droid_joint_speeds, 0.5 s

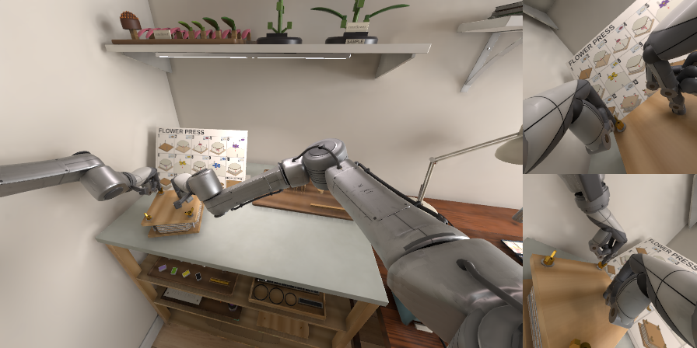R joints 84 30 -97 89 17 -40 93, 743 111 84, 32 19 -93, 80 48 37, 0, tips 23 48 87, 19 52 134, 6 47 81, -11 43 71. L joints 88 56 -99 74 -114 16 -134, 818 201 93, 33 -12 -93, -89 30 -35, 0, tips 22 -47 87, 19 -50 134, 6 -47 80, -11 -43 71. Torso joints 691. Base. Head -17 34. Camera 139 -24 558, 79 -24 -56, -29 -96 0

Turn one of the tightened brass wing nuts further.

[0.00, 0.00, 0.00, 0.00, 0.00, 0.00, 0.00, 1.00, 0.000, 0.000, 0.000, -0.002, -0.001, -0.001, 0.000, 0.000, 0.000, 0.000, 0.000, 0.000, -0.03, -0.02, 0.10, 0.07, -0.18, 0.10, 0.14, 1.00, 0.000, 0.000, 0.000, 0.000, -0.005, 0.003, 0.000, 0.000, 0.000, 0.000, 0.000, 0.000, 0.000, 0.000, 0.000, 0.000, 0.00, 0.00]
